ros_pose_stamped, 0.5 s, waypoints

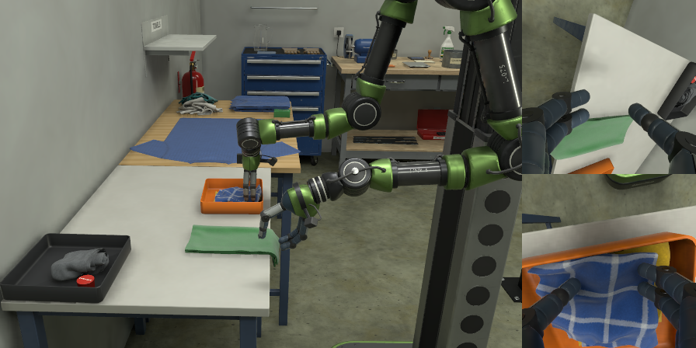R 497 -262 43, 0 0 -100, 7 100 0, 62, tips 0 -40 146, 12 39 146, -12 39 146. L 431 203 131, 52 -7 -85, 84 23 50, 42, tips 0 30 145, 12 -29 147, -12 -29 146. Base. Camera 461 1200 686, 0 -93 -37, -100 -1 1
right_pose: {position: {x: 0.4966, y: -0.2618, z: 0.0427}, orientation: {x: -0.036, y: -0.999, z: 0.000, w: 0.002}}
right_gripper: {position: 0.0617}
right_thumb: {thumb_x: 0.0000, thumb_y: -0.0399, thumb_z: 0.1457}
right_index: {index_x: 0.0115, index_y: 0.0390, index_z: 0.1465}
right_middle: {middle_x: -0.0115, middle_y: 0.0389, middle_z: 0.1465}
left_pose: {position: {x: 0.4308, y: 0.2034, z: 0.1308}, orientation: {x: 0.605, y: 0.748, z: 0.142, w: 0.234}}
left_gripper: {position: 0.0421}
left_thumb: {thumb_x: 0.0000, thumb_y: 0.0303, thumb_z: 0.1455}
left_index: {index_x: 0.0115, index_y: -0.0290, index_z: 0.1465}
left_middle: {middle_x: -0.0115, middle_y: -0.0289, middle_z: 0.1465}
base: {forward: 0.0000, left: 0.0000, turn_left: 0.000}

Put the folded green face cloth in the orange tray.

right_pose: {position: {x: 0.4756, y: -0.2263, z: 0.1268}, orientation: {x: 0.151, y: -0.985, z: 0.012, w: -0.086}}
right_gripper: {position: 0.0623}
right_thumb: {thumb_x: 0.0000, thumb_y: -0.0406, thumb_z: 0.1457}
right_index: {index_x: 0.0115, index_y: 0.0388, index_z: 0.1466}
right_middle: {middle_x: -0.0115, middle_y: 0.0388, middle_z: 0.1466}
left_pose: {position: {x: 0.4305, y: 0.2035, z: 0.1308}, orientation: {x: 0.605, y: 0.748, z: 0.141, w: 0.234}}
left_gripper: {position: 0.0423}
left_thumb: {thumb_x: 0.0000, thumb_y: 0.0302, thumb_z: 0.1455}
left_index: {index_x: 0.0115, index_y: -0.0294, index_z: 0.1462}
left_middle: {middle_x: -0.0115, middle_y: -0.0294, middle_z: 0.1465}
